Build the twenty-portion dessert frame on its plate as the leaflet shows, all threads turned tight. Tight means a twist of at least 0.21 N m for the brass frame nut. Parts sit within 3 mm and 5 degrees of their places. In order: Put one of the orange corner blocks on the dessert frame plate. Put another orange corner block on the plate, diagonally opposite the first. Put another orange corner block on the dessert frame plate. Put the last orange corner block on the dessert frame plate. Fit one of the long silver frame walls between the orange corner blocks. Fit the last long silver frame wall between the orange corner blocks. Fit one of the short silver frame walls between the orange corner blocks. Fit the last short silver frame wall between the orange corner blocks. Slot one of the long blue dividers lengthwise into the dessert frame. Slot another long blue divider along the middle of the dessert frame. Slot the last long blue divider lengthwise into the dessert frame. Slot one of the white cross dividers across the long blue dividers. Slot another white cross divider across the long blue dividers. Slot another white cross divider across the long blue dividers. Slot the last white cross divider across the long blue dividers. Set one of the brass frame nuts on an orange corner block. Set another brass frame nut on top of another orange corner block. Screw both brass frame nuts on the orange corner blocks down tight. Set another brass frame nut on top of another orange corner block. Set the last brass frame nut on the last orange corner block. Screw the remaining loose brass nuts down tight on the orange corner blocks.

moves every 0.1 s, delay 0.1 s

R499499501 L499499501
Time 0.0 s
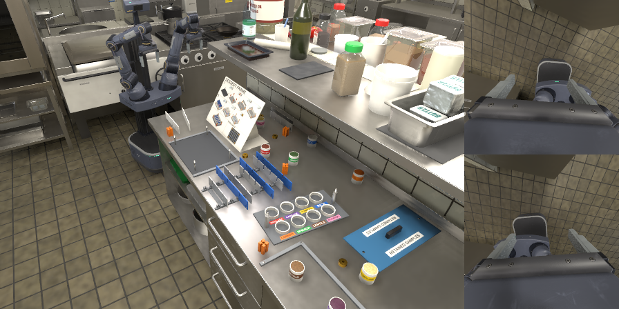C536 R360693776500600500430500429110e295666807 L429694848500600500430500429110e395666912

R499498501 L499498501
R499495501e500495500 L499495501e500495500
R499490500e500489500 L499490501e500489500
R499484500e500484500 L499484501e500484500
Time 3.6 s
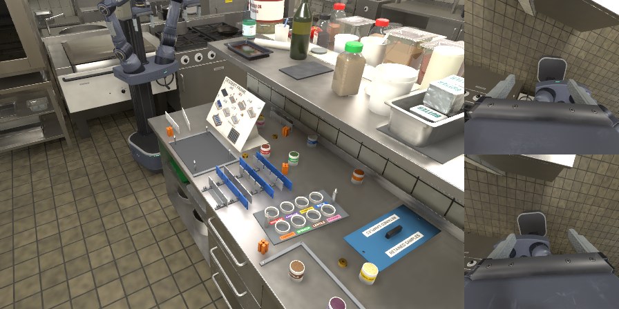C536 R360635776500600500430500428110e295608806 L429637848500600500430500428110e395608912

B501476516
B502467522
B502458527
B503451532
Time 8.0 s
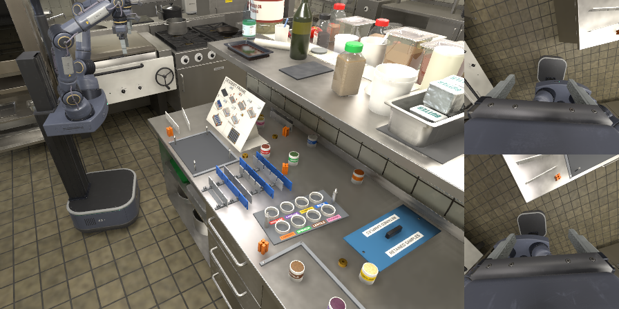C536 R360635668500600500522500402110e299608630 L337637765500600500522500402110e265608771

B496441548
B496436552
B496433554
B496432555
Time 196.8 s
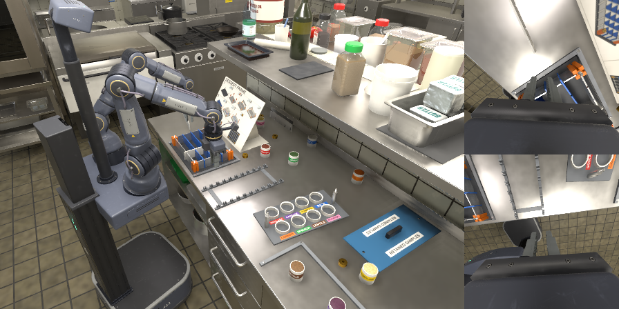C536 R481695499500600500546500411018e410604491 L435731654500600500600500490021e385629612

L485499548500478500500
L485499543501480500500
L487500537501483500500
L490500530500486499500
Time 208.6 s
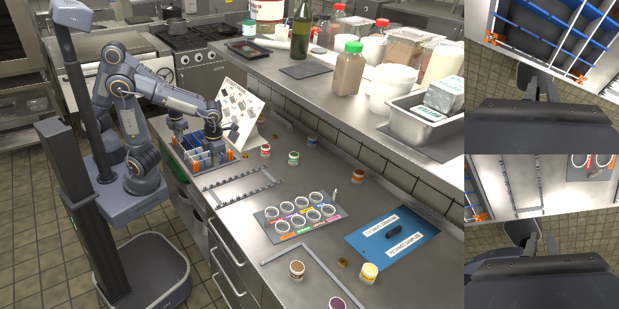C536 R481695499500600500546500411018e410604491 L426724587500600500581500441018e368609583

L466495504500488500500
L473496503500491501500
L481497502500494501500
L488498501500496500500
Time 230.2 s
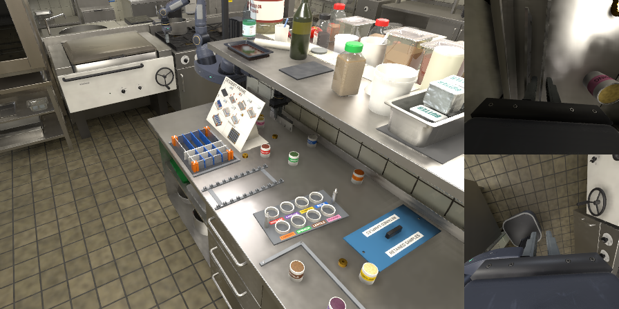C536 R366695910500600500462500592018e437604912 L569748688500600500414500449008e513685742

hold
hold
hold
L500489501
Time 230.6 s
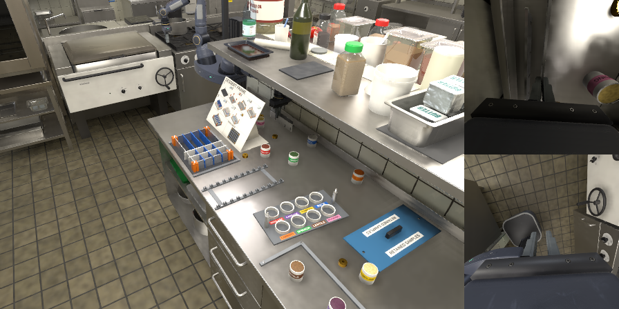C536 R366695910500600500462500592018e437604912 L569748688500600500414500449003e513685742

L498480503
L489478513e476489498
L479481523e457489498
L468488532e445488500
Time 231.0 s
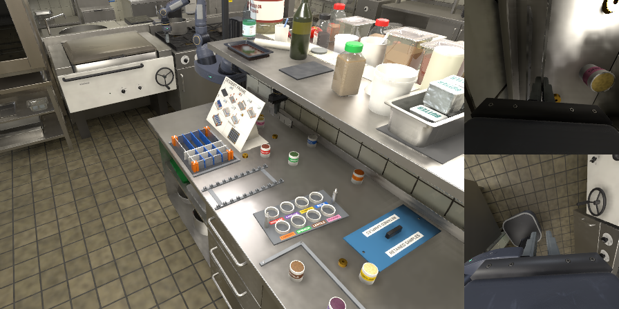C536 R366695910500600500462500592018e437603912 L565740693500600500414500449003e504680742

L463495538500501500500e441490504
L462499540e443492508
L463499539e449493511
L462499540e452492514
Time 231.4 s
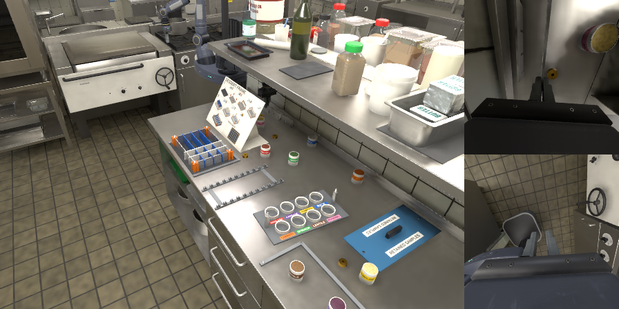C536 R366695910500600500462500592018e437603912 L549739709500600499413500450003e479676745

L462498540501501500500e454492517
L462498540501503500500e455492520
L463497540501507500500e458493522
L463497539501513500500e460492525
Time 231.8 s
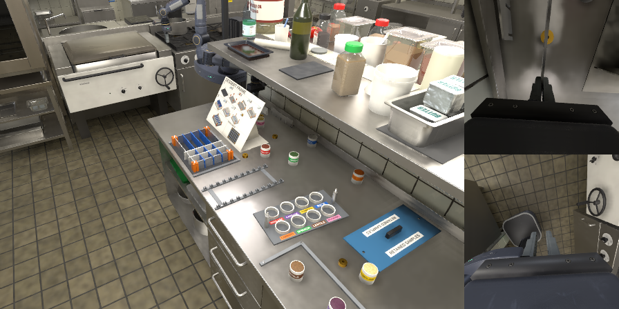C536 R366695910500600500462500592018e437603912 L532738726500600499411500455003e459672753

L464496538501519500500e462490528
L466495537501525500500e464488530
L470494533501529500500e470488529
L474494526501531500500e476491526
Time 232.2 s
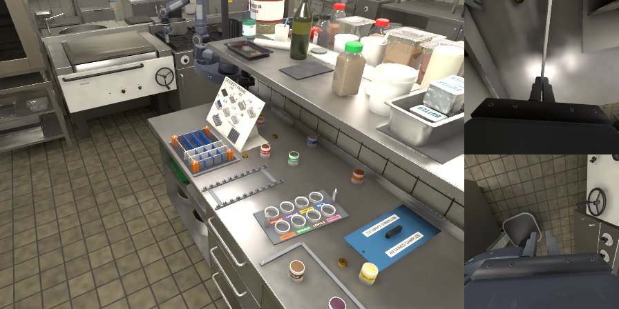C536 R366695910500600500462500592018e437604912 L518736741500600499401500488003e444668766

L478494521501531500500e480491524
L482494517500530500500e484489522
L484494515500531500500e487488521
L485494513500531500500e489489520
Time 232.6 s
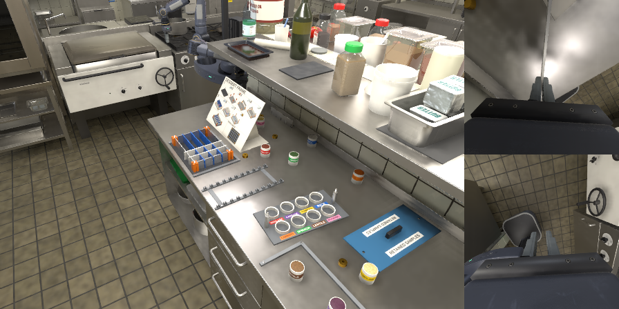C536 R366695910500600500462500592018e437603912 L509733748500600500406500535003e437663776

L486494511500530500500e490489520
L487494511500530500500e491489520
L488494509501528500500e493490518
L491495507501523500500e494491515
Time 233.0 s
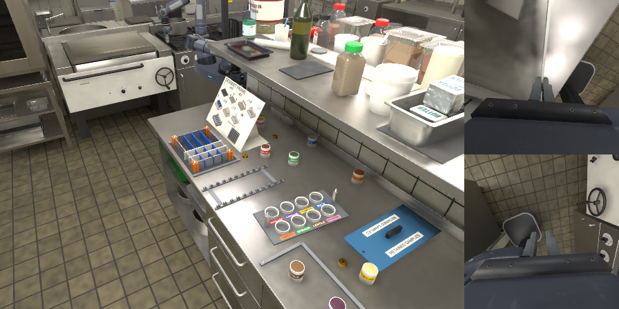C536 R366695910500600500462500592018e437604912 L503731753500600500431500572003e433658785

L493496506500520500500e496492513
L495497505500514500500e498494509
L497498503500509500500e498497506
hold
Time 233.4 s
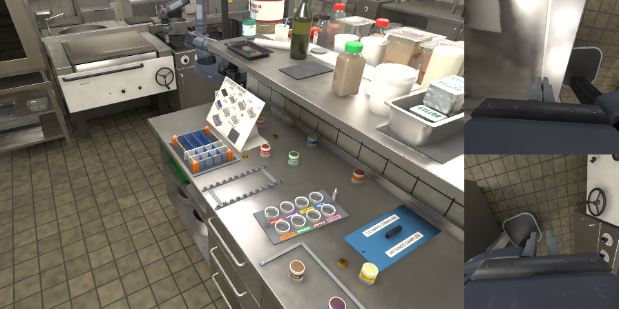C536 R366695910500600500462500592018e437603912 L500730755500600500449500586003e431656789

hold
hold
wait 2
L502500500
hold
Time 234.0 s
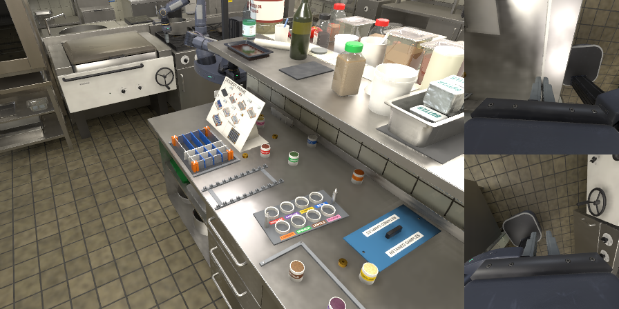C536 R366695910500600500462500592018e437604912 L500730755500600500450500587003e432656789

hold
hold
B502500500
B508500500
B516499500
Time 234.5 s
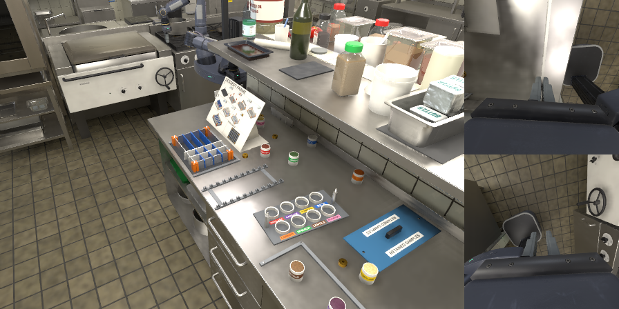C536 R366695910500600500462500592018e436604911 L500730754500600500450500587003e431656788

L499500499 B525499500
B534498500
B542498500
B549498500
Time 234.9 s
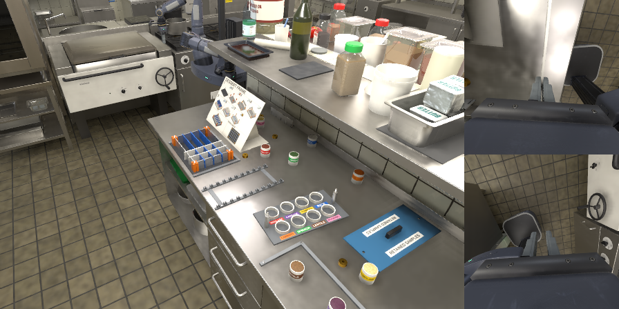C536 R356695902499600500462500592018e425604903 L490730747500600500450500587003e419656779

B554498500
B559497501
B564497501
B567497500
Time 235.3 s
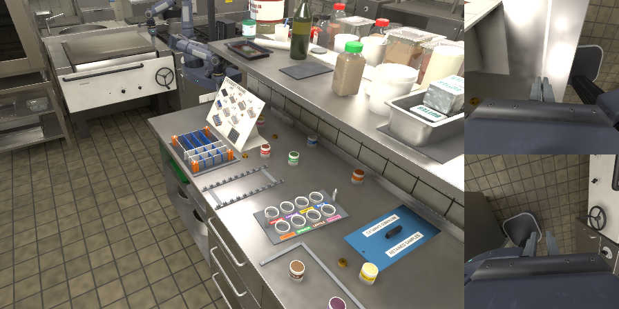C536 R336695887500600500462500592018e404604887 L471730732500600500450500586003e399656764

B568497500
B569497500
B569497500
B568497500
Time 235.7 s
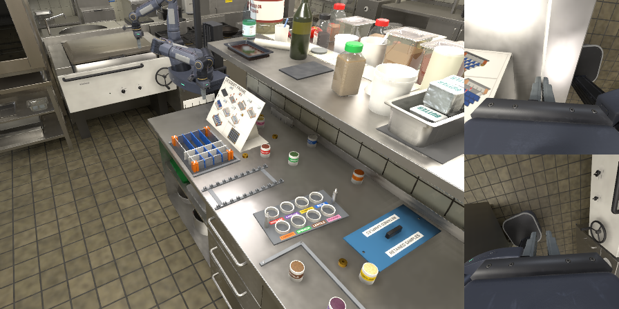C536 R312695869500600500462500592018e380604869 L446730714500600500450500586003e375656745

B565497500
B561497500
B558497500
B552498501
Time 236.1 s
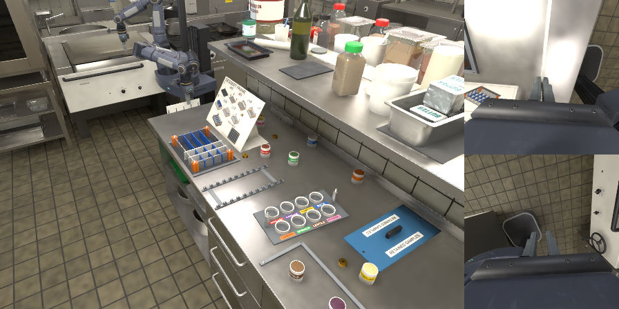C536 R290695852500600500462500592018e358604852 L424730697500600500450500586003e353656729

B544498501
B537498500
B530499500
B522499500
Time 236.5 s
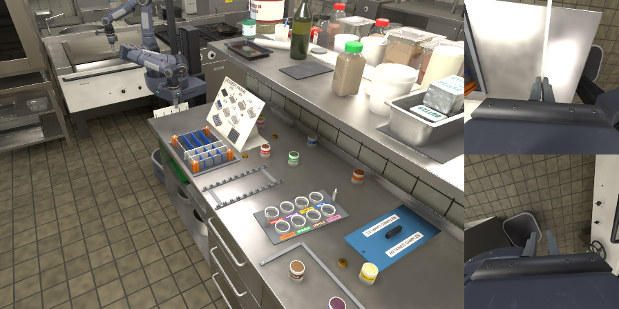C536 R275695841500600500461500592018e345604842 L409730686500600500450500586003e340655719

B512499500
hold
hold
hold
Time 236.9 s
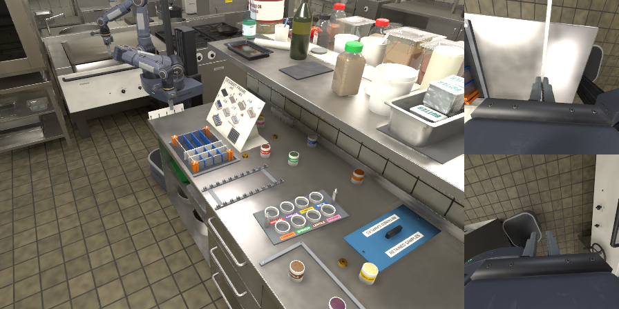C536 R271695838500600500461500592018e343604840 L406730683500600500450500586003e337655717

hold
hold
hold
hold
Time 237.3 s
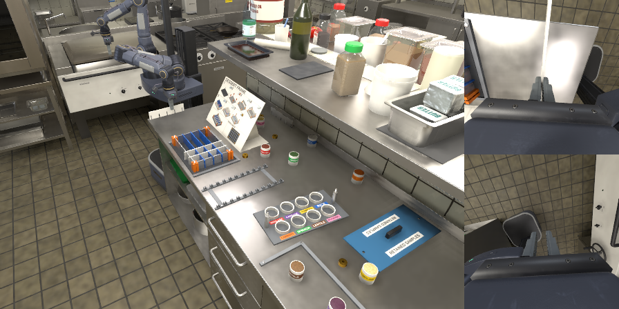C536 R271695838500600500461500592018e342604840 L406730683500600500450500586003e337656717

L506499494
L512498486
L520497477e517499474
L526496469e522501467
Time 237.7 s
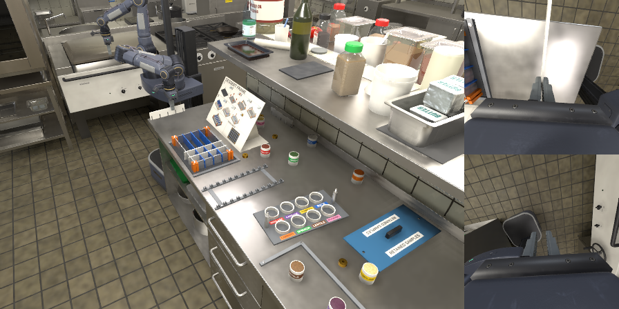C536 R271695838500600500461500592018e342604840 L409729679500600500450500586003e341655710

L529495464e527501465
L531494462e530501466
L531495463e531503469
L531495463e532504471
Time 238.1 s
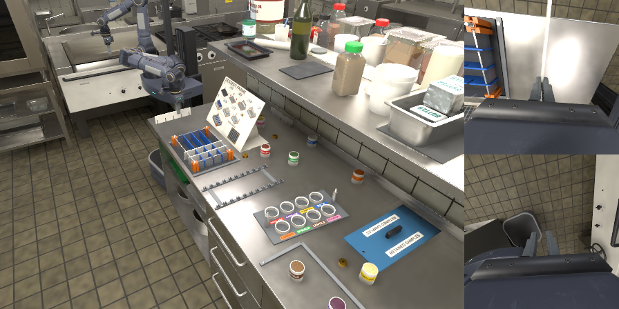C536 R271695838500600500461500592018e342604840 L422727663500600501450500586003e354656695

L532496462e534505472
L532497462e536507473
L532499462e537509475
L532501462e538511477
